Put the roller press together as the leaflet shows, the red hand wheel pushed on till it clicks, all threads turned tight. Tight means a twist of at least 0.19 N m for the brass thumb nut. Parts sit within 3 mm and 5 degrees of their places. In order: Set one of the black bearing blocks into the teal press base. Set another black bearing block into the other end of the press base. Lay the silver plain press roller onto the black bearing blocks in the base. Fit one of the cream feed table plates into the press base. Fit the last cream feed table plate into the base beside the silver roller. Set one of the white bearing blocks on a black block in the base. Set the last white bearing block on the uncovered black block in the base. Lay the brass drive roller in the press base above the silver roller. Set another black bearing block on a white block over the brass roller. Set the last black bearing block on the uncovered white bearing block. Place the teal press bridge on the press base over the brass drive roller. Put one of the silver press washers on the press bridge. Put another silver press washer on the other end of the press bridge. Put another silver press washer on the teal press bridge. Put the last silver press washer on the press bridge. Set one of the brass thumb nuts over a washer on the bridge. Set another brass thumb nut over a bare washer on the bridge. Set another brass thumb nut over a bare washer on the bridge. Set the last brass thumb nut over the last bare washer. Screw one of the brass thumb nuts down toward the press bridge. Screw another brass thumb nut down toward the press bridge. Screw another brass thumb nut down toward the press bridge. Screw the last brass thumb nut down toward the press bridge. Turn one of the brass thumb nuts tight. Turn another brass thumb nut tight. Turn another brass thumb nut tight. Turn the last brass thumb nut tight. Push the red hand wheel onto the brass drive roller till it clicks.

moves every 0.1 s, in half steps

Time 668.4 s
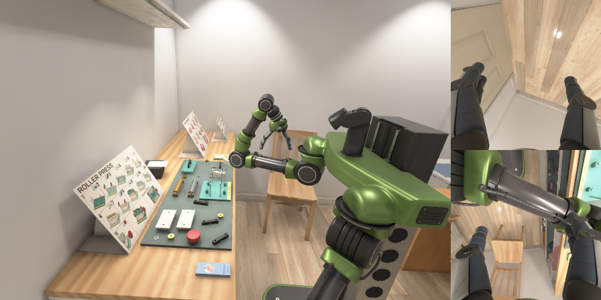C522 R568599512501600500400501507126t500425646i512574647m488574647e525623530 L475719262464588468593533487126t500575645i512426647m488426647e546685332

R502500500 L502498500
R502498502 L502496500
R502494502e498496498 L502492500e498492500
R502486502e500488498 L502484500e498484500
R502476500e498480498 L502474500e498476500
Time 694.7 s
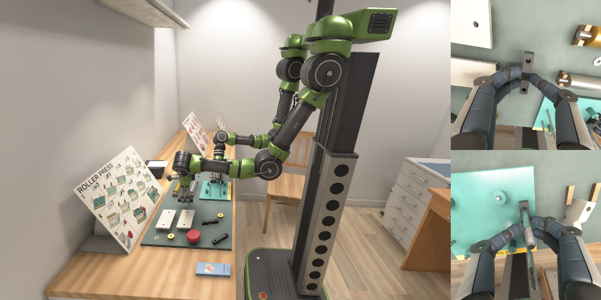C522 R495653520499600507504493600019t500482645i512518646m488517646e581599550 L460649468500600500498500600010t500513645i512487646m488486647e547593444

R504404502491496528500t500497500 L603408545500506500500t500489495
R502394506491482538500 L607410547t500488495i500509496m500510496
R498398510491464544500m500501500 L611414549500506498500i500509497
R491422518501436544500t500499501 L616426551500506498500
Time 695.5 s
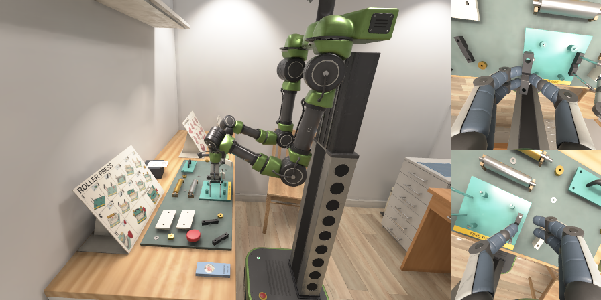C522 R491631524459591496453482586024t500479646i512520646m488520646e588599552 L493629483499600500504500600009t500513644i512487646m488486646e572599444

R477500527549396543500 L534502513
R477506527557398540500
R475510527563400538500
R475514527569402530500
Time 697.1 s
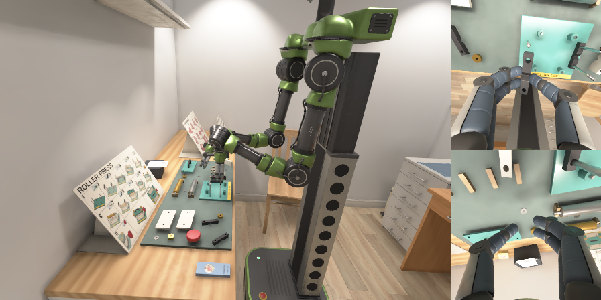C522 R472642542467594497499497400024t500479646i512520646m488520646e573598548 L497629485500600500504500600009t500513644i512487646m488486646e575599443

R473516525526410445500 Lt500490496i500510496
R479510521516430447500
R484506514509450458500
R492502508505470474500
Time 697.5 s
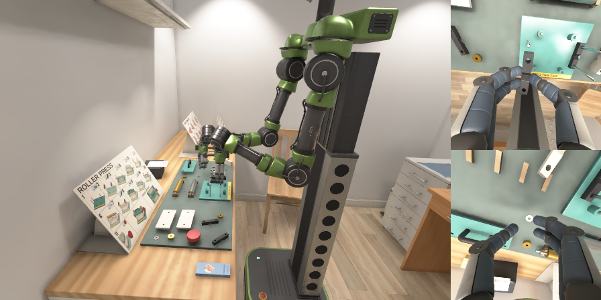C522 R468645545495600500540502408024t500479646i512520646m488520646e563596547 L497629485500600500504500600009t500513645i512487646m488486646e575599443

hold
hold
R502498500500498500500
hold
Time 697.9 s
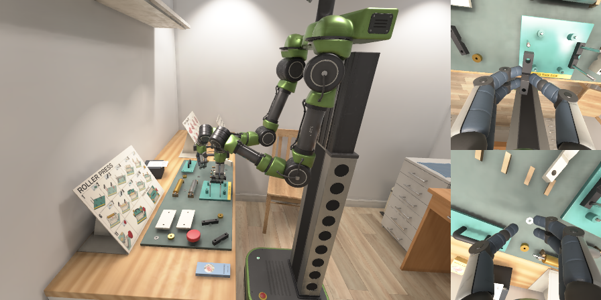C522 R468645546500600501546500411024t500479646i512520646m488520646e561595546 L497629485500600500504500600009t500513645i512487646m488486646e575599443

hold
L492502500498500500500
L486504502496498500500
L480506503492496500500
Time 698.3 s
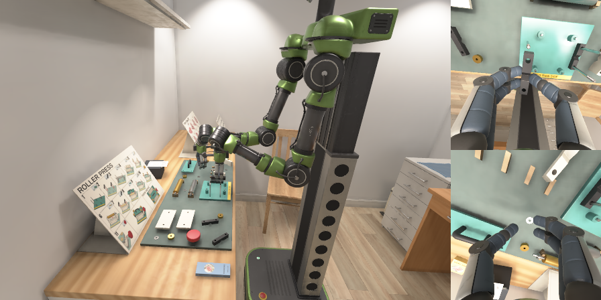C522 R468645546500600500546500411024t500479646i512520646m488520646e561595546 L496630485500600499504501600009t500513645i512487646m488486646e574599443

L480508503492496500500
L484508502
L492508500496498502500
L498508500
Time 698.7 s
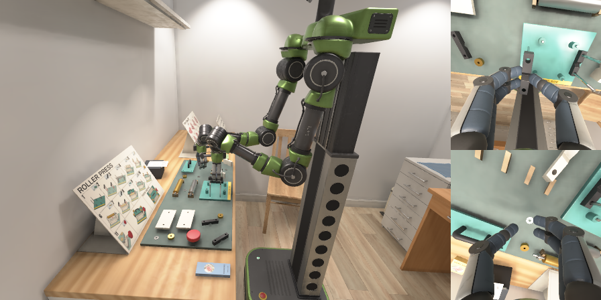C522 R468645546500600500546500411024t500479646i512520646m488520646e561595546 L493631485500600496502504600009t500513645i512487646m488486646e572599444

L502508500
L502508500
L502510500
hold
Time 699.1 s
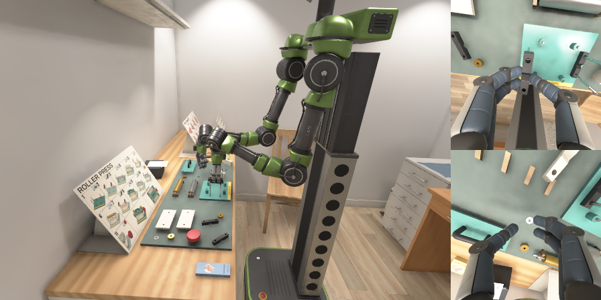C522 R468645546500600500546500411024t500479646i512520646m488520646e561595546 L493633485500600495502505600009t500513645i512487646m488486646e572599444

hold
hold
hold
L502508500
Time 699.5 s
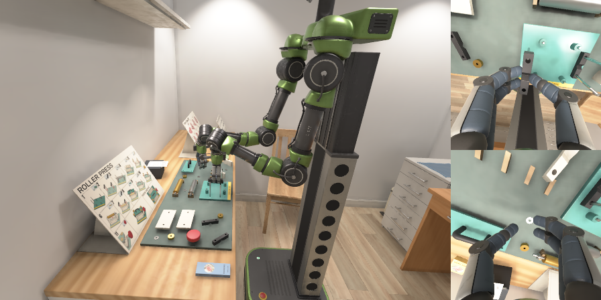C522 R468645546500600500546500411024t500479646i512520646m488520646e561595546 L493633485500600495502505600009t500513645i512487646m488486646e572599444

L502516500
L502530500
L502542500
L502554500
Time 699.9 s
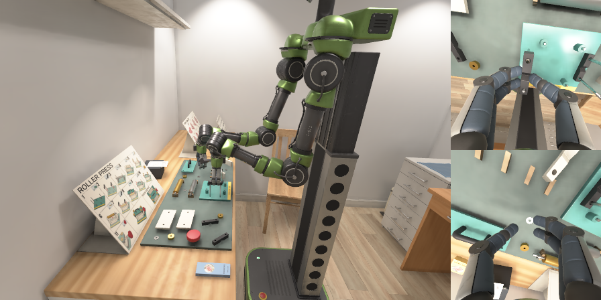C522 R468645546500600500546500411024t500479646i512520646m488520646e561595546 L493638485500600495502505600009t500513645i512487646m488486646e573599444

L502566500
L502570500
L502572500
L502566500
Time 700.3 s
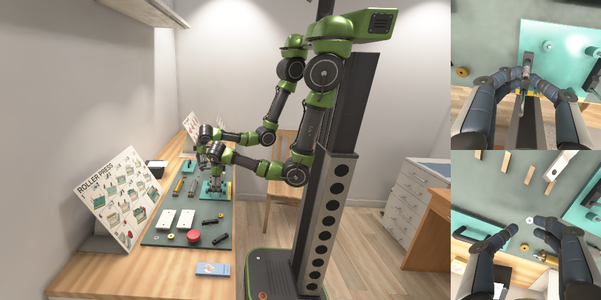C522 R468645546500600500546500411024t500479646i512520646m488520646e561595546 L493649485500600495502505600009t500513645i512487646m488486646e574599443

L502556498t500492497i500508497m500508497
L502536498t500497499i500503499m500503499
Lt500501500i500499500m500499500
Lt500502500i500498500m500498500
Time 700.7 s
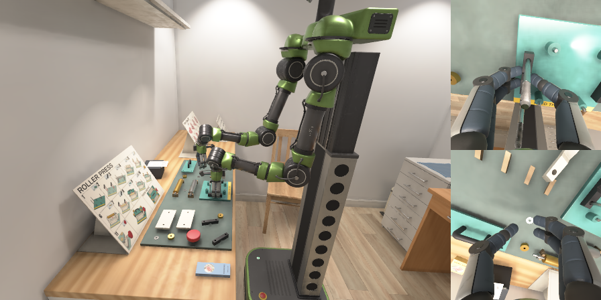C522 R468645546500600500546500411024t500479646i512520646m488520646e561595546 L493655485500600495502505600012t500514645i512486646m488485647e575599443

L502496500t500503500i500496500m500497500
L504480500t500504500i500496500m500496500
R502500498500498500500t500496500i500504501m500505501 L504456500
R499500480500486500500t500490500i500510501m500510501 L504428500t500503500i500497500m500497500
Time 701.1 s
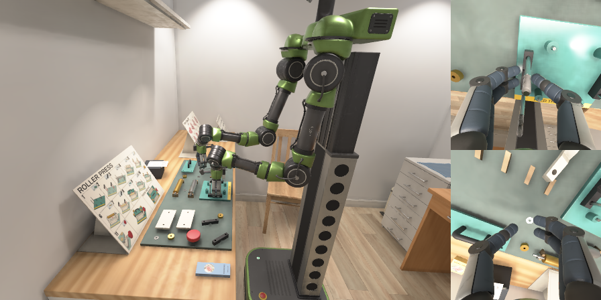C522 R468645546500600500547500412028t500477646i512522647m488521647e561595546 L493651485499600495502505600019t500518645i512482646m488482647e575599443

R497500458500470500500m500510500 L502406500t500505500i500496500m500496500
R490502424500446500500i500507500 L496392494t500513500i500488500m500489500
R485502396500424500500 L488392484t500520500i500480500m500481500
R480504377500410500500 L461410461502500498500t500525500i500474500m500475500
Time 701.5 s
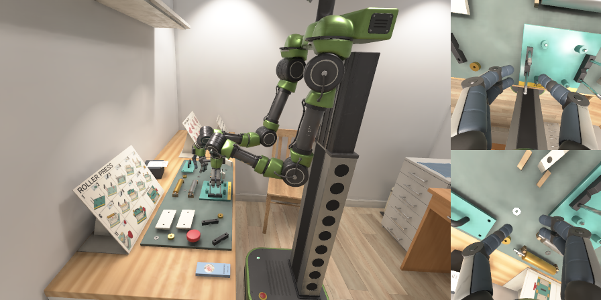C522 R466645536500600500566500425044t500469646i512530647m488530646e561595545 L492638484499600495502505600040t500529645i512472646m488472647e573599444

R480504367498402500500 L436438438t500527500i500472500m500472500
R480504365498402502500 L416474420502502500500t500527500i500473500m500472500
R480506369498404502500 L405506413502502500500t500528500i500472500m500472500
R485504390498420502500 L403528411502502500500t500521500i500478499m500478499
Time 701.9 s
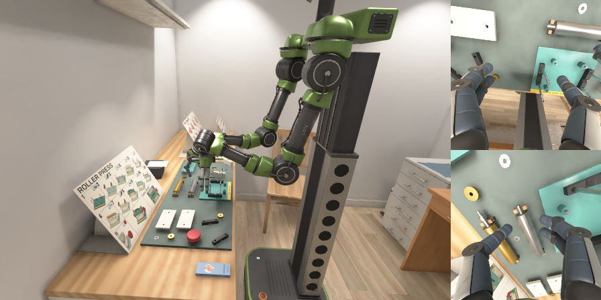C522 R463647513501600501596499473044t500469646i512530647m488530646e560595541 L479632472500600497503503600115t500566646i512435647m488435648e563597444

R488502416498438502500 L403540409502502500500i500487499
R494500448498462502500 L405546411502502502500t500505500
L405546411502502502500t500502500
L405548411502502502500
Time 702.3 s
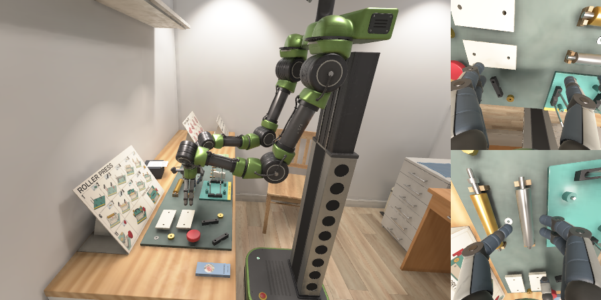C522 R461647505500600500600500494044t500469646i512530647m488530646e558594539 L463639458500600499504501600126t500575646i512426646m488426646e550594442

L405548411502502502500
L407548413502502502500
L412544417
L428536430
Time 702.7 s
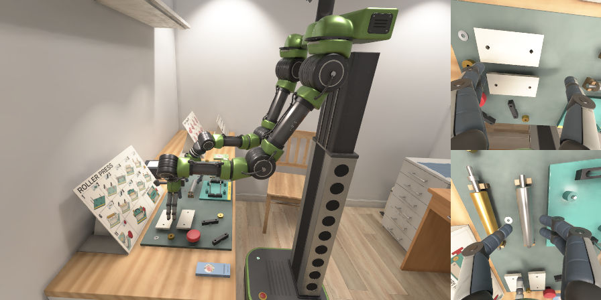C522 R461647505500600500600500495044t500469646i512530647m488530646e558594539 L448647445500600500505500600126t500575646i512426646m488426646e536587437

L446526448500500502500
L469514469
hold
L496500494
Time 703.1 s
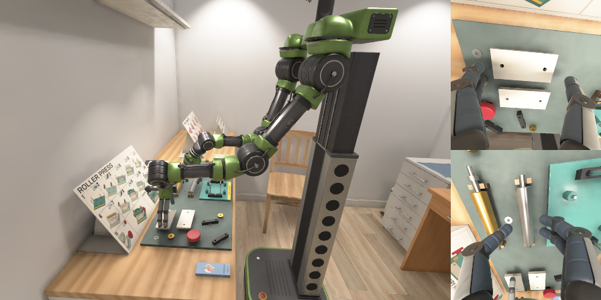C522 R461647505500600500600500495044t500469646i512530647m488530646e558594539 L443649439500600500505500600126t500575646i512426646m488426646e528582434

R502498502
hold
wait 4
L502496504
R504498502
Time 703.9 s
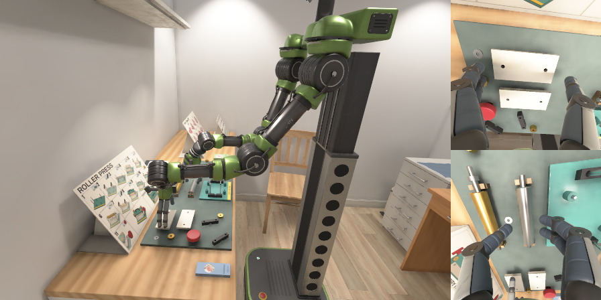C522 R461647505500600500600500495044t500469646i512530647m488530646e558594539 L443650439499600500505500600126t500575646i512426646m488426646e528582433

hold
L502498502
hold
hold
R502514500
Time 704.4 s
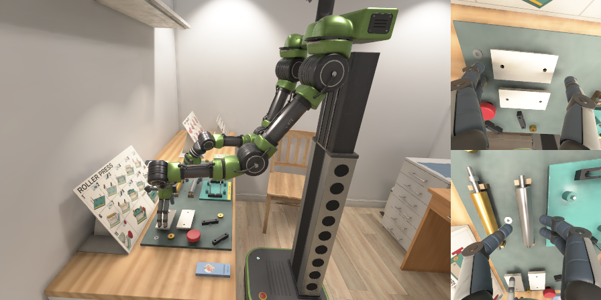C522 R461647505500600500600500495044t500469646i512530647m488530646e558594539 L443650439499600500505500600126t500575646i512426646m488426646e528582434

R502530500
R504544498
R504546498
R504542498
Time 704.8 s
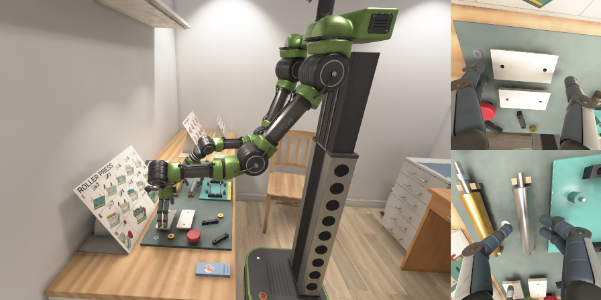C522 R462653504500600500600500495044t500469646i512530647m488530646e558594539 L443650439499600500505500600126t500575646i512426646m488426646e528582434

R502536500
R502522500
R502512502t500505500i500495500m500496501
R502504502t500513500i500487500m500488501
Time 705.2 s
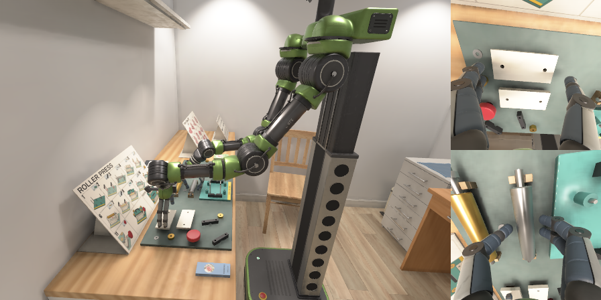C522 R462657504500600500600500495041t500471646i512528647m488529647e558594539 L443650439499600500505500600126t500575646i512426646m488426646e528582434

R502502502m500488500
R502502502t500503499i500498499m500498499
Rt500507497i500495498m500495498
Rt500516493i500489496m500489496
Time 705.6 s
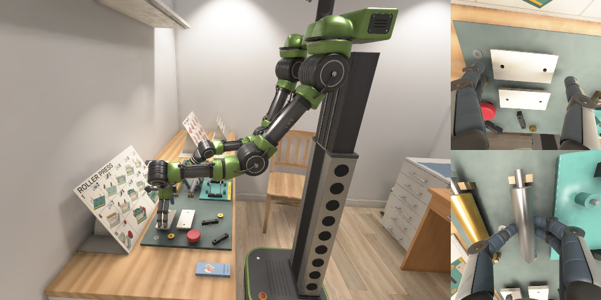C522 R461658504500600500600500495025t500479645i512520646m488521646e558594539 L443650439499600500505500600126t500575646i512426646m488426646e528582434

Rt500524489i500482493m500481493
Rt500524489i500482493
R504494500i500482493m500482493
R504478500
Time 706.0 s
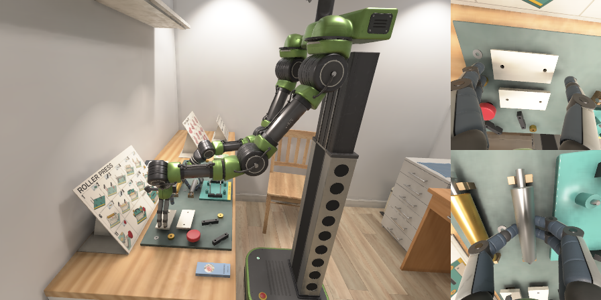C522 R462658504500600500600500495021t500481644i512519646m488519646e558594539 L443650439499600500505500600126t500575646i512426646m488426646e528582434

R504460500
R514432500
R528410499
R550394499
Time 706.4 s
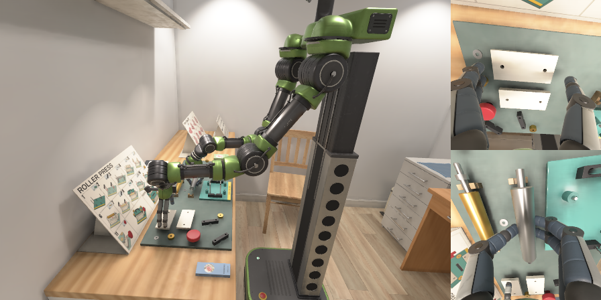C522 R464649504500600500600500495021t500482644i512519646m488519646e560595539 L443650439499600500505500600126t500575646i512426646m488426646e528582434

R572390498
R588392497
R600400497
R612420495500498498500t500521491i500481493
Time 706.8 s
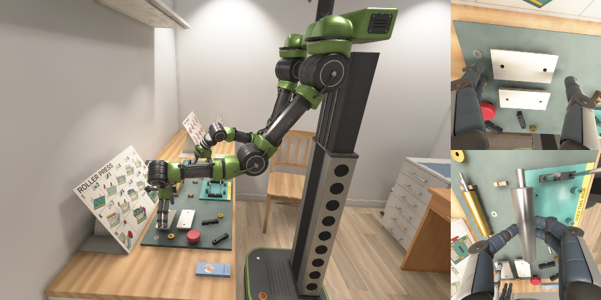C522 R475635504499600500600501495021t500482644i512519646m488519646e568597542 L443650439499600500505500600126t500575646i512426646m488426646e528582434

R616446495
R598502495
R570554498
R542590499
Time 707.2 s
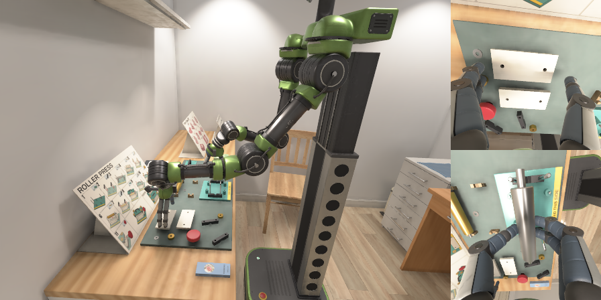C522 R491634503500600500600500496021t500482644i512519646m488519646e578599546 L443649439499600500505500600126t500575646i512426646m488426646e527582434

R522600501
R510586502
R508564502
R506536500
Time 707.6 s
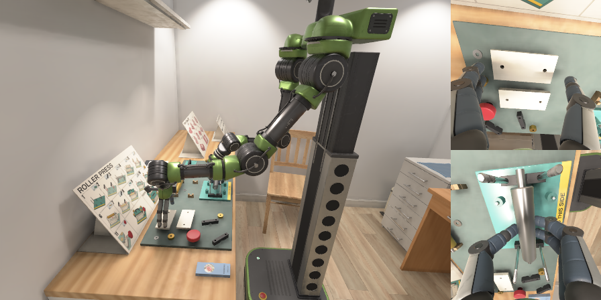C522 R492648503500600500600500496021t500482644i512519646m488519646e582599549 L443650439499600500505500600126t500575646i512426646m488426646e527582434

hold
hold
R502498502
hold
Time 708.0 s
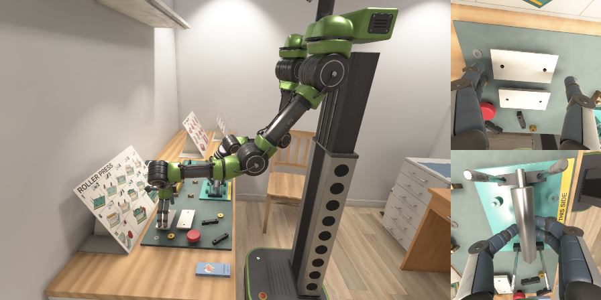C522 R493649503500600500600500496021t500482644i512519646m488519646e583599549 L443650439499600500505500600126t500575646i512426646m488426646e527582434

R502496502
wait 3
R502496502
R502502502
R502506504500502502500
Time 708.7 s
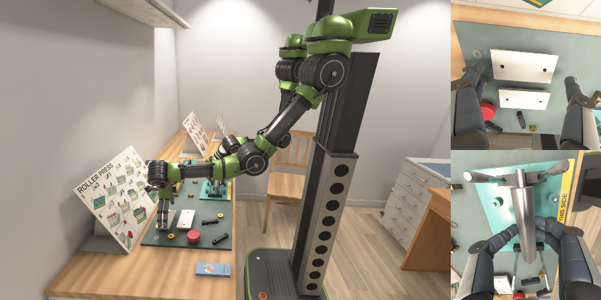C522 R493650503500600500600500496021t500482644i512519646m488519646e583599549 L443650439499600500505500600126t500575646i512426646m488426646e527582434

R502508502
R502506502
R502508500
R502508502
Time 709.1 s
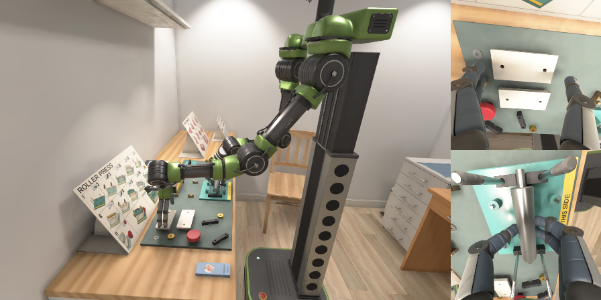C522 R493652503499600500600501495021t500482644i512519646m488519646e583599549 L443650439499600500505500600126t500575646i512426646m488426646e527582434

R502510502
R502510502
R502510500
R502510500498500500500
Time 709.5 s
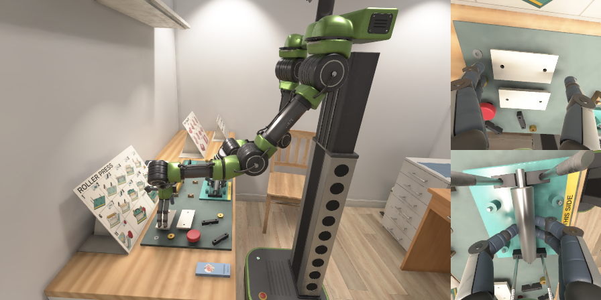C522 R493654503500600500600500495021t500482644i512519646m488519646e583599549 L443650439499600500505500600126t500575646i512426646m488426646e527582434

R502508500
hold
R502500502
hold
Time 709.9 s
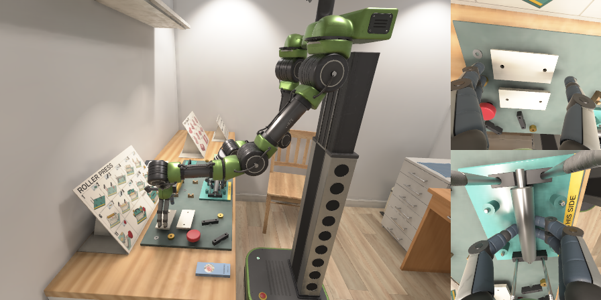C522 R492656503500600499600500495021t500482644i512519646m488519646e583599549 L443650439499600500505500600126t500575646i512426646m488426646e527582434

Rt500520492i500481492m500481493
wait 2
R502498500t500512496i500489496m500489496 L506512498
Rt500501500i500499500m500499500 L510526494
Rt500499500i500501500m500502500 L510536494
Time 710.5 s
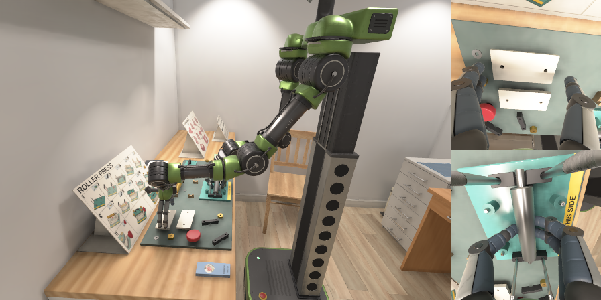C522 R493656503500600499600500495021t500481644i512519646m488519646e583599549 L443650439499600500505500600126t500575646i512426646m488426646e528582433

R502494502t500498500i500503500m500503500 L508536496
R502476502t500497500i500503500m500503500 L504526498
R502450504500506500500t500502500i500499500m500499500 L502514500500500500500t500496500i500505500m500505500
R506420516500528500500t500502500i500497500 Lt500488500i500513500m500513500
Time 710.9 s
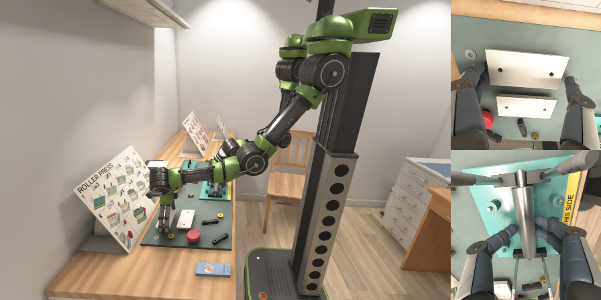C522 R492653503500600499600500494028t500478644i512522646m488523646e583599549 L444656438500600500505500600126t500575646i512427646m488427647e527582433

R509398532500556500500i500498500 L502500500i500513500
R513390548496586504500t500499500 L502500502t500490500i500505500m500504500
R518394560492606508500i500501500m500501500 Lt500501500
R520416563483616519500t500497501 Lt500494502i500506502m500506502
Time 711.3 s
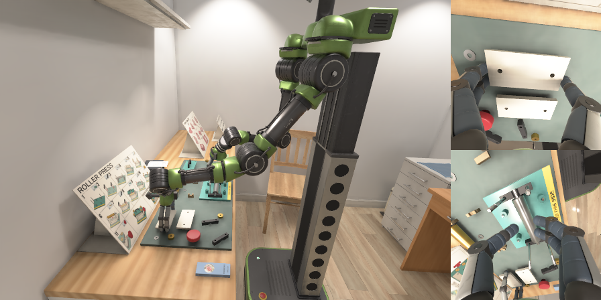C522 R494637509497600498591502459024t500479644i512520646m488521646e582599549 L444657438500600500505500600114t500566645i512435646m488434646e527581433

R520444565477618529500i500502500 L502494502t500488503i500514502m500513502
R520468565471616533500 L506474504t500482503i500516502m500515502
R520484567467616531500 L512452510t500482503i500515502
R520492567463616529500 L527430525t500481503i500515502m500513502
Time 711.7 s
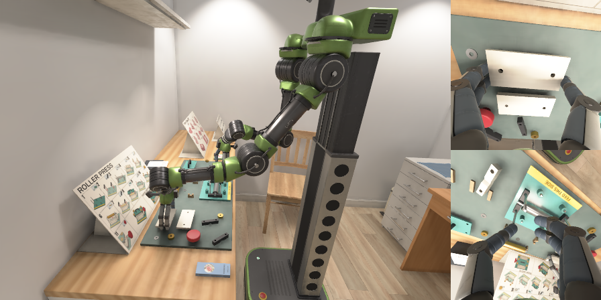C522 R496630518478597490549502413028t500477645i512522646m488522646e588599552 L444654439500600500505500600111t500565646i512437647m488437647e528582433

R520498569459618527500 L547420545
R520504569455618525500 L568420566
R520508571449616524500 L582428580
R520514571445616522500 L591434589
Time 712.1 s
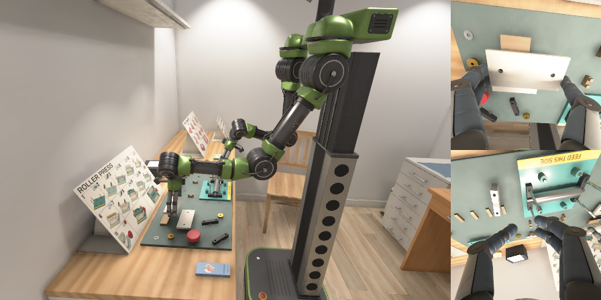C522 R499630529457590488489482402028t500477645i512522646m488522646e595599556 L452642447499600500505500600111t500565646i512437647m488437647e538589437

R518516571443614520500 L593438591
R518518571440614516500 L595440591
R518518571438612512500 L593440591502500498500
R518518571436612506500 L595444591
